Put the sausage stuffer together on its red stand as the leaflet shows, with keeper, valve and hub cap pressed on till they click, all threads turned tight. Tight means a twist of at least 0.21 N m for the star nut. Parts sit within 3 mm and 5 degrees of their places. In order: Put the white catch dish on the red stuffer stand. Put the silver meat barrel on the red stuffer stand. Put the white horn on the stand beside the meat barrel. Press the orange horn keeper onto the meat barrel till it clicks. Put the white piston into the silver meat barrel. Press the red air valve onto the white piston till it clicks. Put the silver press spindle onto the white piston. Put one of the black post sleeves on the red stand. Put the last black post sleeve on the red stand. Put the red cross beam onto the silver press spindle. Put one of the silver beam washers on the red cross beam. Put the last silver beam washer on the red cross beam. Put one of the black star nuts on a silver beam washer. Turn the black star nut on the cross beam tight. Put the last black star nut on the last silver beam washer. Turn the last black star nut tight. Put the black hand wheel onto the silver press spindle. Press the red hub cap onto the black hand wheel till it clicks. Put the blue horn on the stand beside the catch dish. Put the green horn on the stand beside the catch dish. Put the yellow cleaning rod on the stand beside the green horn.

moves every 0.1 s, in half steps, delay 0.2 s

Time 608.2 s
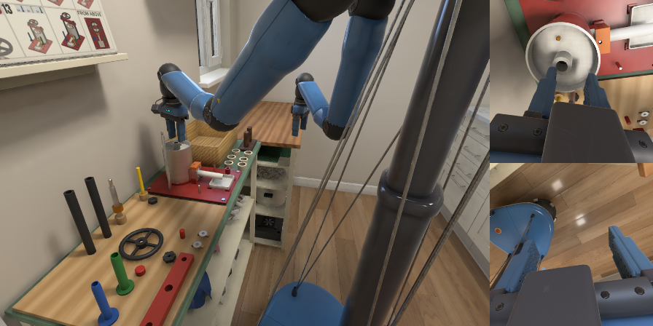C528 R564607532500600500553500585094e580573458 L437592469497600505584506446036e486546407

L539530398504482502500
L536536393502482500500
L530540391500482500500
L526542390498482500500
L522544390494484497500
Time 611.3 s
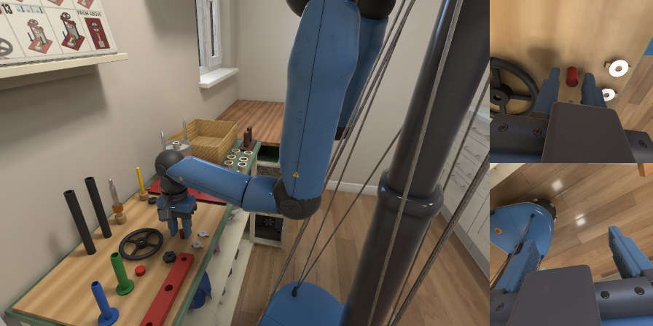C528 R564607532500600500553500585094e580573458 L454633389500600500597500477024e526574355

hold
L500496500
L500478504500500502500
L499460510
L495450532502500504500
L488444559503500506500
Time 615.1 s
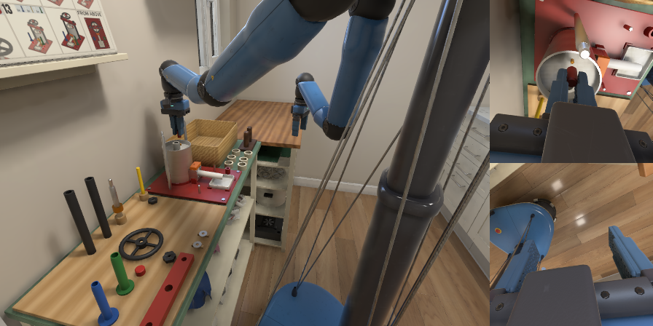C528 R564607532500600500553500585094e580573458 L435591482500600500597500477013e481533417

L500520500
L500514500
L500516500
L500520500
L500526500
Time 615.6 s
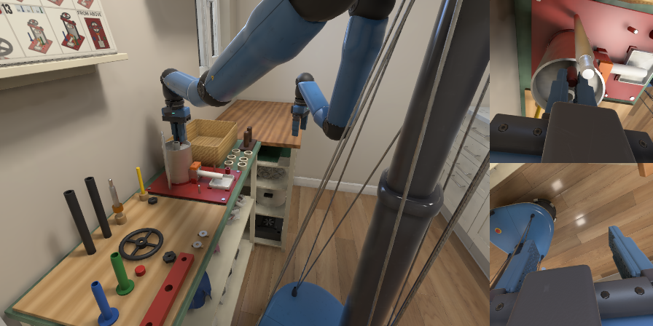C528 R564607532500600500553500585094e580573458 L435597482500600500597500477013e481533417

L500532500
L500532500500500498500
L500528498
hold
hold
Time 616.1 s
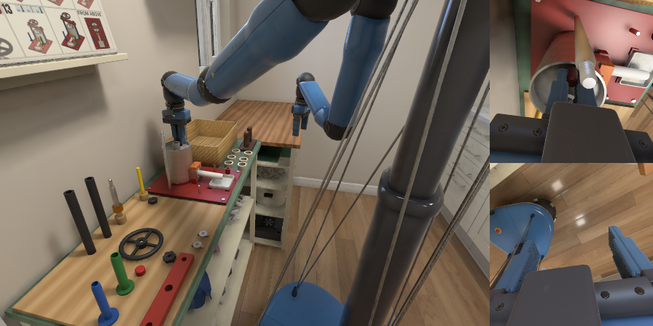C528 R565606532500600500553500585094e580573458 L435599482500600501597501477013e481531418

L500514498
L500502498498500498510
L500500500498500498509
hold
L502500498
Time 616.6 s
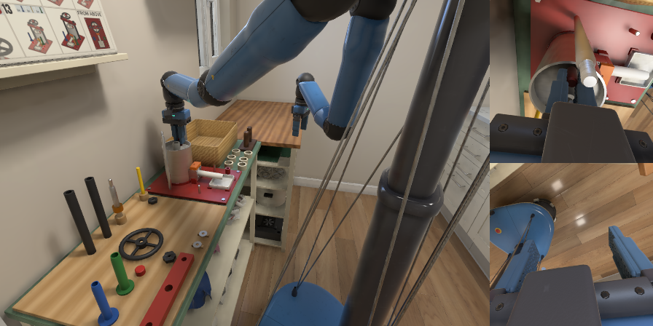C528 R565607532500600500553500585094e580573458 L435599482500600501597500477013e481532417

hold
hold
L500496500500500500510
L500480500
L500464500
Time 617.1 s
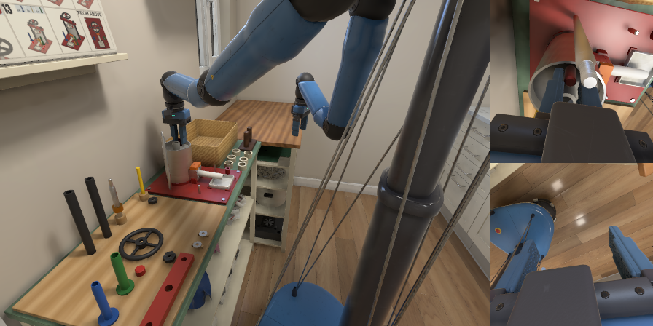C528 R564607532500600500553500585094e580573458 L435599482501600500597499477022e481532417

L500464498
L500474498
hold
L500496500
hold
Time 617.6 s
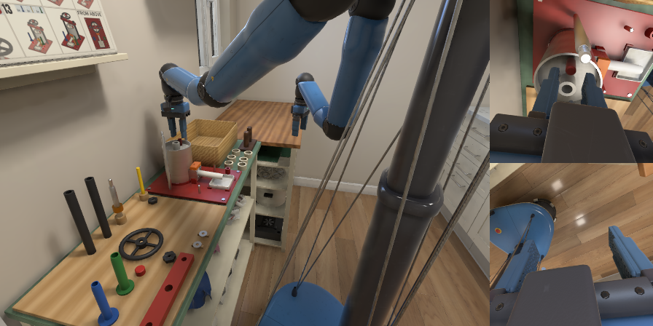C528 R564607532500600500553500585094e580573458 L435592482501600500597500477032e481533417

hold
hold
hold
B499500500
B491501500
B477503500
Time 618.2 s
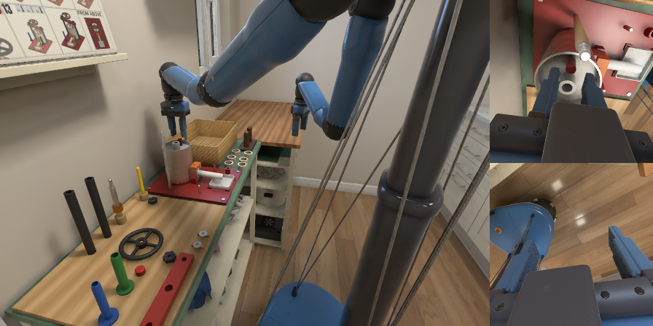C528 R564607532500600500553500585094e580573458 L435592482501600500597499477032e481533417

B466504501
B465504501
B474503500
hold
hold
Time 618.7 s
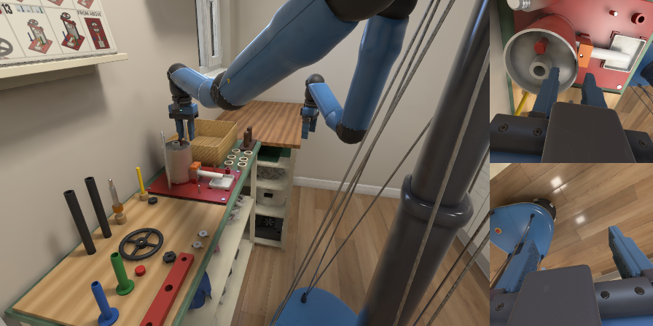C528 R577606522499600500553500585094e592573448 L448590471500600501597500477032e493533407

hold
hold
hold
hold
hold
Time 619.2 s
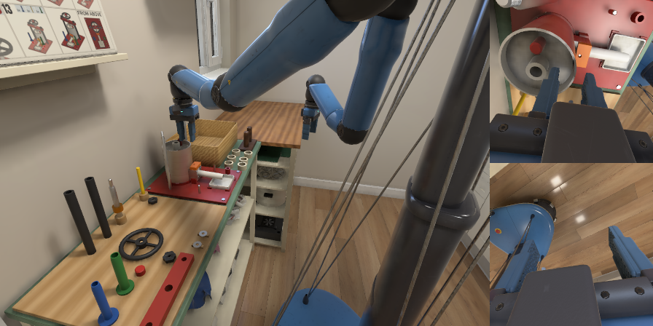C528 R574608524501600499553500585094e592573448 L445593473501600500597499478032e493533407

hold
hold
hold
L490504483 B500500500
L491498455
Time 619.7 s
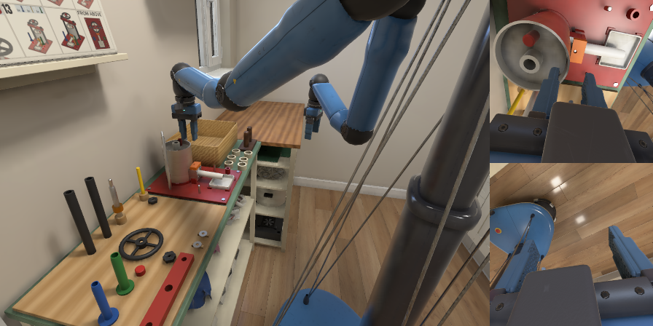C528 R576607522500600500553500585094e592573448 L447592472500600501597500477032e493533407

L489496430504500502500
L483496414
L472500401506500505500
L463502395507500507500
L455504393507498509500
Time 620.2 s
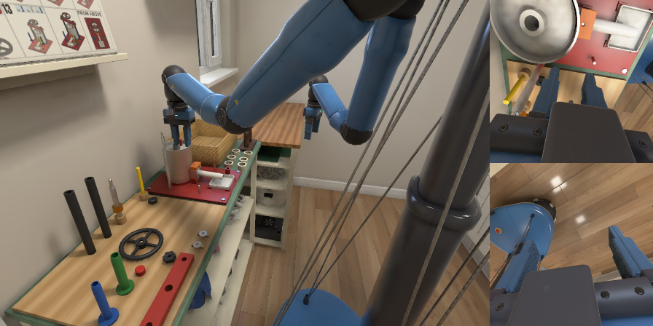C528 R577607522500600500553500585094e592573448 L443591456499600503597502477032e495544397

L451502392507496509500
L449502392509492507500
L445500396510486503500
L438500401510482499500
L429502410508480497500
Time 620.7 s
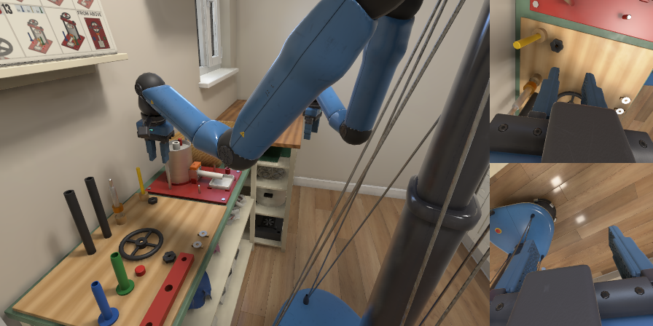C528 R576607523500600500553500585094e592573448 L430592426492599511598510483032e497557377

L423506427507480493500
L421506445505484490500
L430504462501488490500
L440502478501492490500
L453502491501494494500
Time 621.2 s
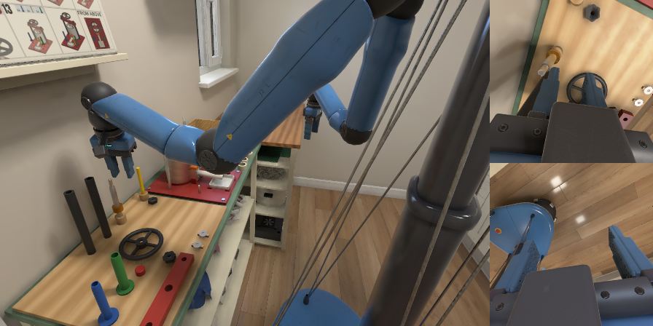C528 R576607522500600500553500585094e592573448 L410593406496598517600504500032e487555367

L466502498500496496500
L484500500
L496498500
hold
hold
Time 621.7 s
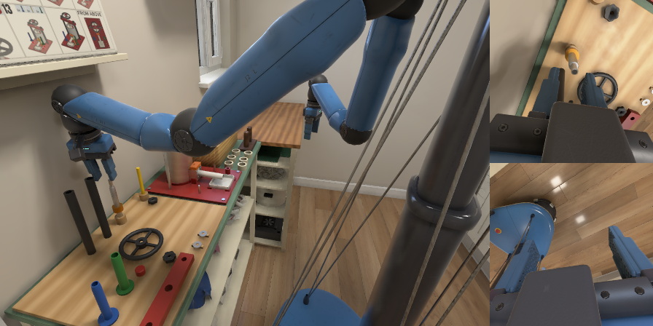C528 R576607522500600500553500585094e592573448 L400594404500598517600499504032e475545368

hold
hold
L500500502
hold
hold
hold
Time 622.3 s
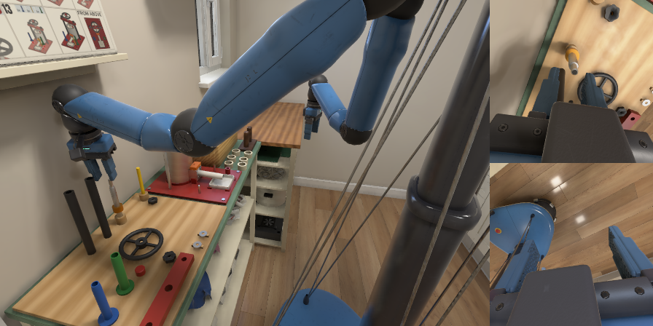C528 R576607522500600500553500585094e592573448 L400594405500598517600499504032e475545368

L504512500
L506528503500502502500
L506542505
L503548506
L501548506
L499542506
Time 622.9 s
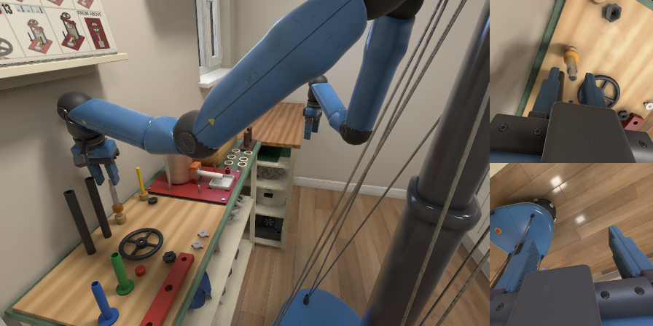C528 R576607522500600500553500585094e592573448 L401601405499599517600500503032e477546368

L499534506
L502524504
L502512502
L500502502500500500468
L500498500
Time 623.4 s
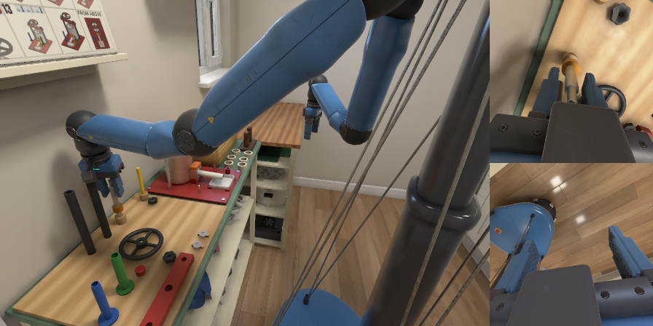C528 R576607522500600500553500585094e592573448 L401611407499599517600500503032e476545369

hold
hold
hold
hold
L500496500
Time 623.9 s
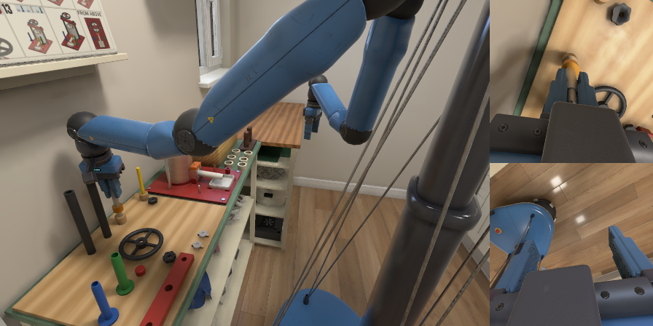C528 R576607522500600500553500585094e592573448 L401611407500599517600500503015e476545369

L500476500
L502454502
L509446507502500502500
L521448514
L539450528502500504500
L558450544503500506500
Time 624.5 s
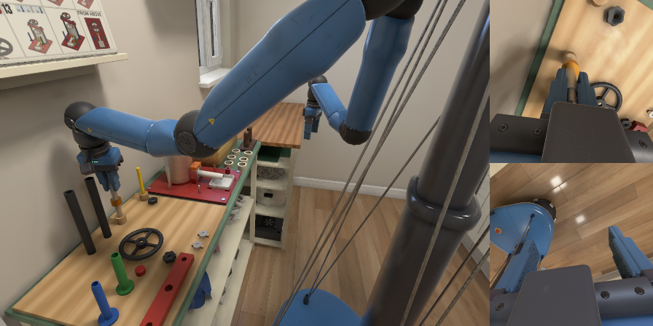C528 R576607522500600500553500585094e592573448 L402603407499598517600501503015e478547369

L574450560505498507500
L581444571505498507500
L582442577507500507500
L580442583508500505500
L573442590506500503500
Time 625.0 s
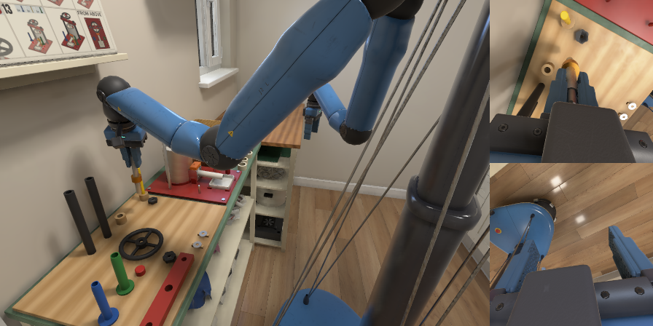C528 R576607522500600500553500585094e592573448 L418589421493598521600506504015e490555372

L564440595
L549442602500500496500
L537448609499502492500
L519454609497502492500
L499464600495500493500
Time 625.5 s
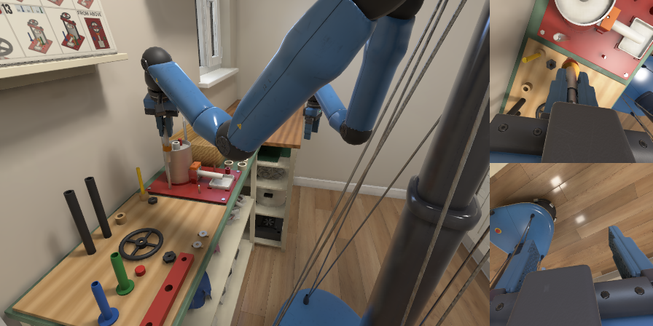C528 R576607522500600500553500585094e592573448 L437574445491597524600508504015e495553384

L485476585494500495500
L477486568494500495500
L477494548496500498500
L479500530498500498500
L487502513
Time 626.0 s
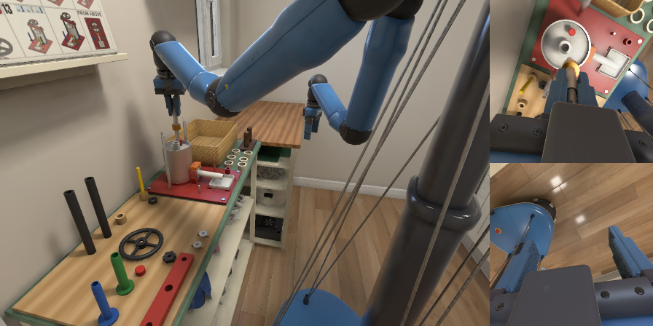C528 R576607523500600500553500585094e592573448 L436566471498598519600501503015e488533403

L494498501500500500500
hold
hold
hold
hold
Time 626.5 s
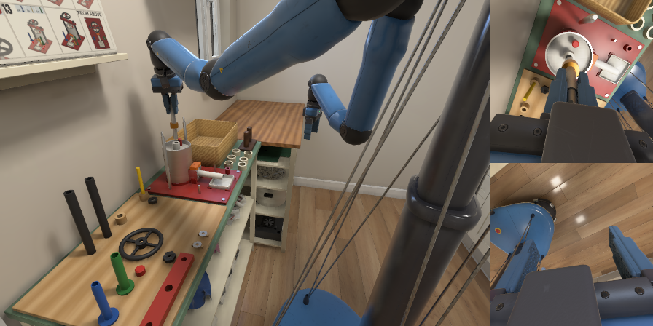C528 R576607522500600500553500585094e592573448 L433567475499598517600500503015e485526406

L500500500
L500504500
L498508500
L498508500
L500508498
L500508498
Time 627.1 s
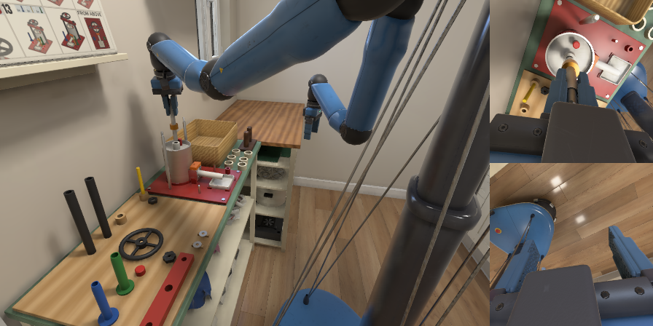C528 R576607523500600500553500585094e592573448 L433568475499598517600500503015e485526406

L500508500
L500508500
L502508498
L502510498
L500508500
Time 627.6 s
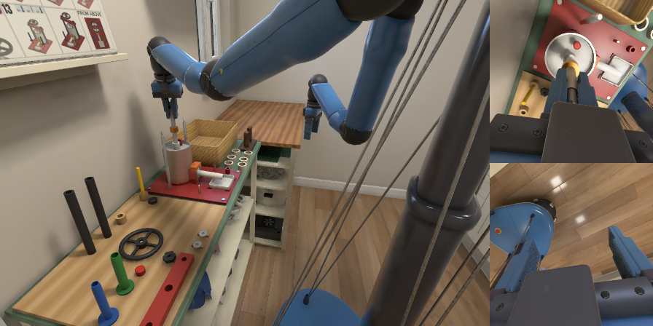C528 R576607523500600500553500585094e592573448 L433571475499598517600500503015e485526406

L500508500
L500508500
L502508498
L502508498
L500508500
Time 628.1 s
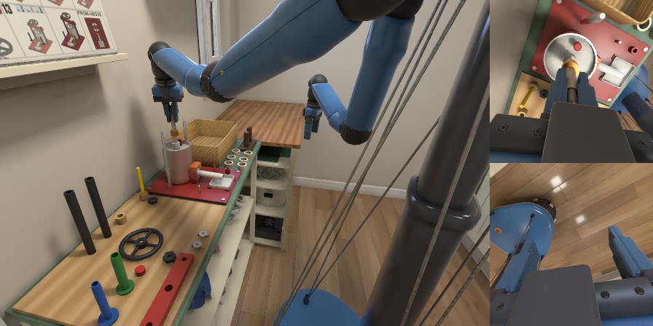C528 R576607523500600500553500585094e592573448 L433575475499598517600500503015e486527405

L500508500
L500506500
hold
hold
hold
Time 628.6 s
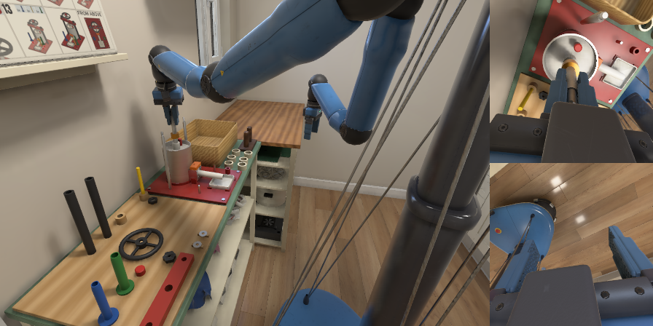C528 R576607522500600500553500585094e592573448 L433577475499598517600500503015e486527405

L500502498500500500511
hold
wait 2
L500496498
L500478496
L501458492
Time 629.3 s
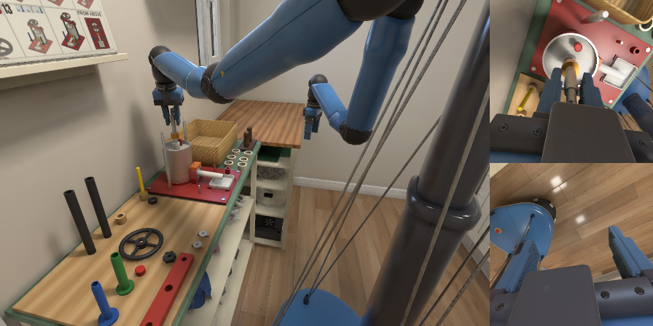C528 R576607522500600500553500585094e592573448 L433577475499598517600500503026e486528405

L501444490
L502442484500500500512
L500462466502494504500
L496488445503488506500
L490508423505482509500
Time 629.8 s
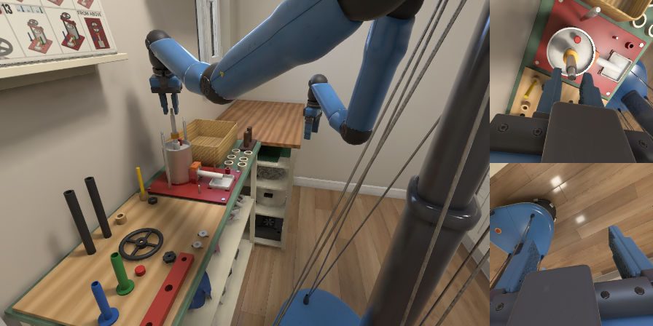C528 R576607523500600500553500585094e592573448 L433565472498598518600501504026e485528405

L482516404507476513500
L473524393510470517500
L466528388516464520500
L464530388522458522500
L462528389526454525500
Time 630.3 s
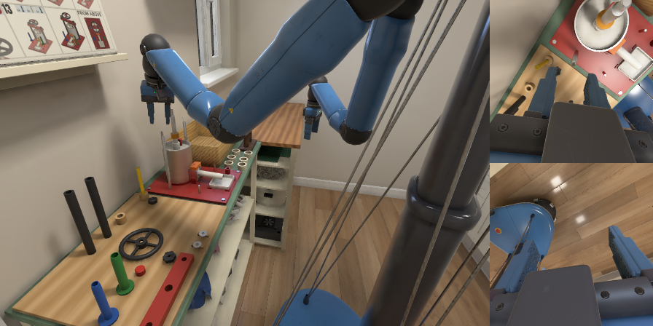C528 R576607522500600500553500585094e592573448 L428568448482595524596512526038e491547389

L459528391529452525500
L457528391534454524500
L457528391538456524500
L457526391538460522500
L460524399534468518500
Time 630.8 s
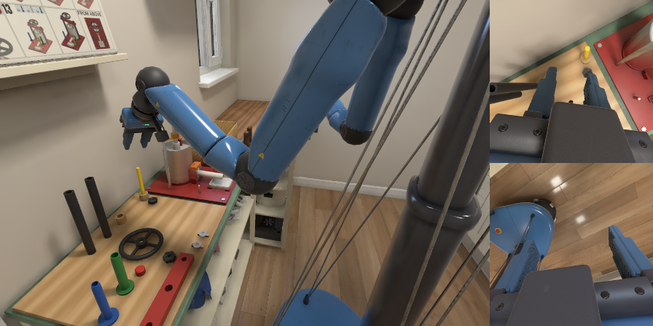C528 R576607522500600500553500585094e592573448 L416577415446577534568516572038e510568361

L463524410529476515500
L468522424523482512500
L472520439515488508500
L476518457512492505500
L481514472508494503500
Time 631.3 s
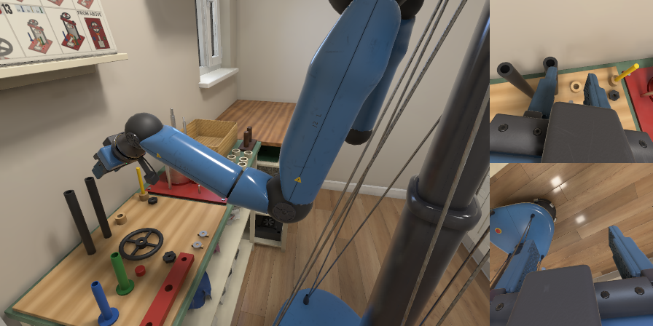C528 R576607522500600500553500585094e592573448 L407582393430561538550503586038e521572351

L489506487504496502500
L496502496
hold
hold
L491506507
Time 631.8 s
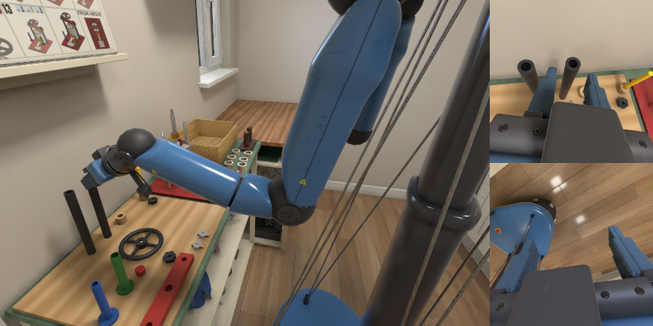C528 R576607522500600500553500585094e592573448 L403585387428557539547500588038e522572349

L481516512
L472522515
L470524515
L475518511
L485514508
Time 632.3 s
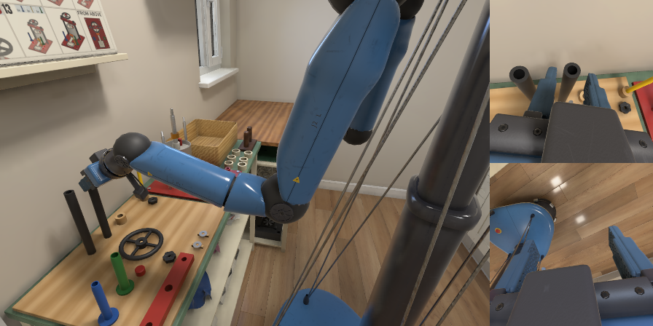C528 R576607522500600500553500585094e592573448 L399589390428557539547500588038e519571350

L493506505
L498500502500500500462
hold
hold
hold
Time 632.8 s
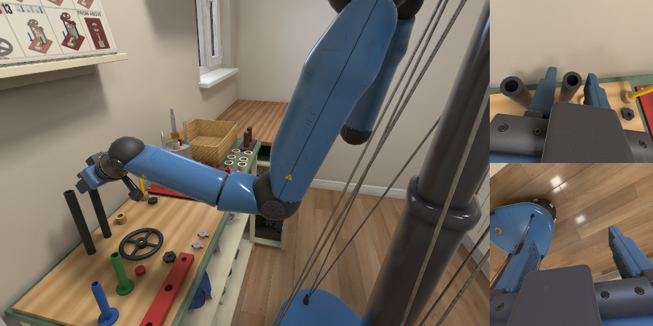C528 R576607522500600500553500585094e592573448 L396591392428557539547500588038e515570351

hold
hold
hold
hold
L502496500
L500480500
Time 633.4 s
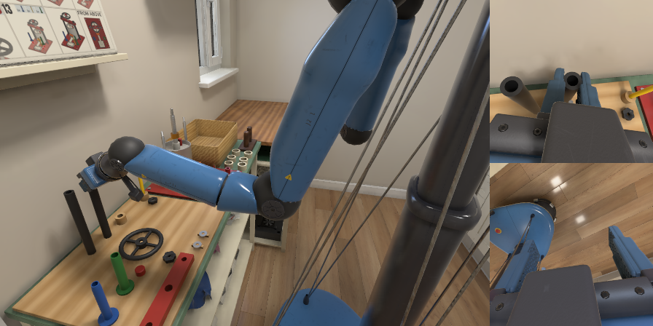C528 R576607522500600500553500585094e592573448 L396591392428557539547500588020e515570351

L502460502
L509450511
L520450524
L536450542
L550450560
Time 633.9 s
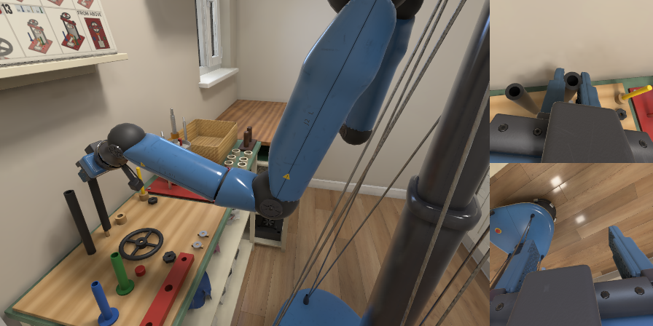C528 R576607522500600500553500585094e592573448 L397583394428557538547500588020e514570351

L558446575
L564444583
L563444587
L561444589
L559444591
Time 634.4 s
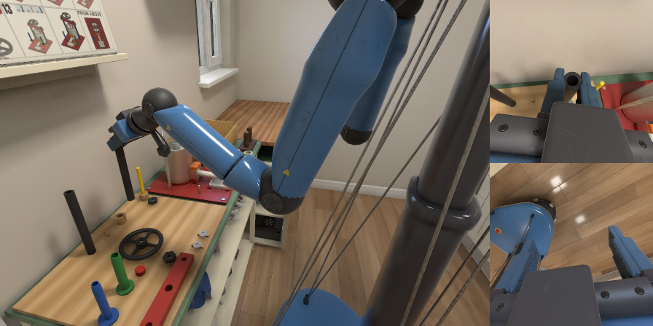C528 R576607522500600500553500585094e592573448 L412569412427557538547500588020e518571356

L557446591
L555444592
L552444596
L548446598
L544446599
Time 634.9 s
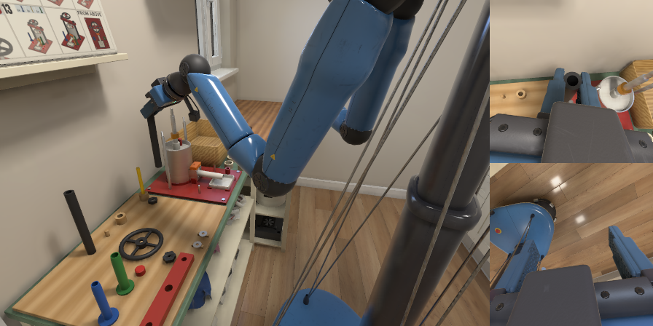C528 R576607522500600500553500585094e592573448 L428553437427557538547500588020e516568367

L540444601
L533446602
L527448605
L519448607
L509456600
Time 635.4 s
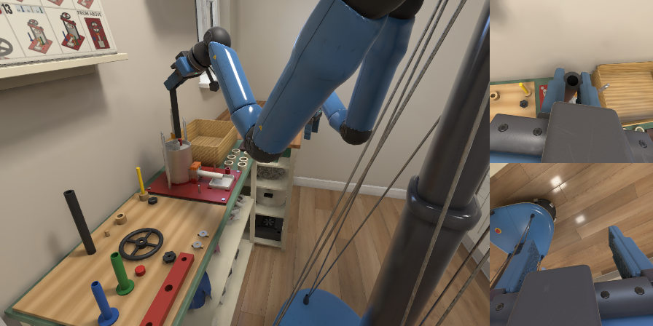C528 R576607522500600500553500585094e592573448 L438539465428557538547500588020e512559388

L500464593
L490474579
L483484565
L481498546
L483504530
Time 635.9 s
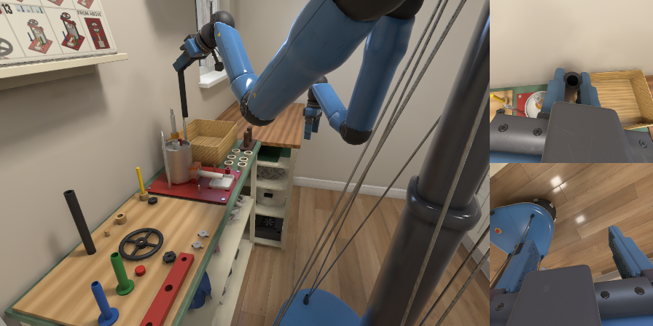C528 R576607523500600500553500585094e592573448 L438529492427557538547500588020e509540410

L489504513
hold
hold
hold
hold
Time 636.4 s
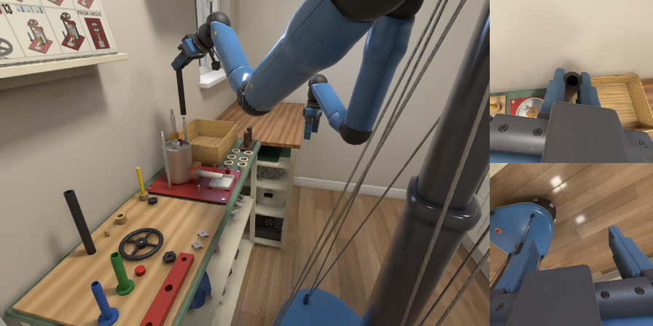C528 R576607522500600500553500585094e592573448 L436530496428557539547500588020e507537412

hold
L498508500
L496516500
L496518500
L500516500
L500518500
